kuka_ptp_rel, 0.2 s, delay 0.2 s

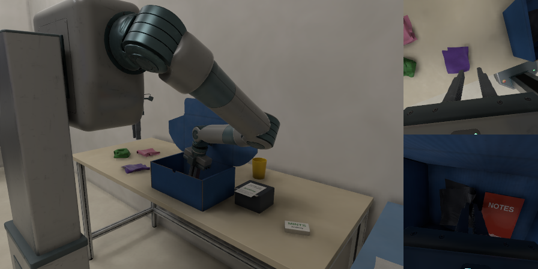R joints 56 11 -93 88 59 -66 80, 508 97 28, 0 26 -97, -1 -97 -26, 9. L joints 101 74 -125 114 83 -66 -154, 474 466 202, 0 -1 -100, -25 -97 1, 36. Torso joints 877. Base. Camera -291 -709 528, 71 66 -23, 68 -73 0

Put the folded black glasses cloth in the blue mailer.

R: PTP_REL {A1 1.70, A2 -0.95, A3 -0.67, A4 1.21, A5 -0.29, A6 -4.24, A7 2.37}
R: GRIP(37.2)
